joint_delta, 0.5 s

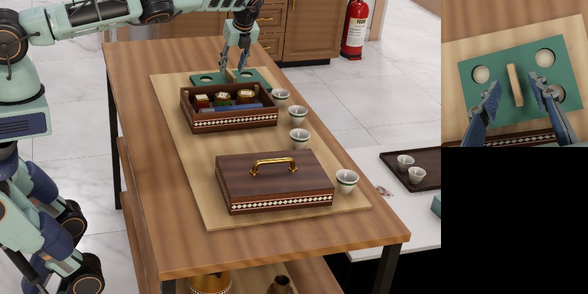R joints 7 78 52 40 -32 68 -68, 717 211 81, 2 37 -93, 100 -5 0, 51. Torso joints 349. Base. Camera -19 -1404 897, 34 77 -54, 93 -38 4

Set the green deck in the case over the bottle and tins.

R501518492506497475495500
